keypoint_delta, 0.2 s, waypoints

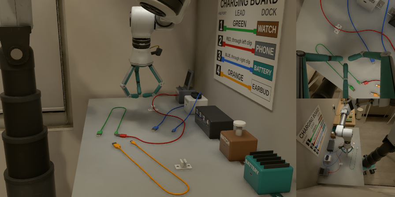R -28 294 1022, -3 98 20, 20 20 -96, 17, tips 0 -15 168, 13 7 167, -13 7 168. Base. Camera 362, 0 27 96, 100 0 0

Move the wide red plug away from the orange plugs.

R491503449472500490499500491t500500500i500500500m500500500 B500500500
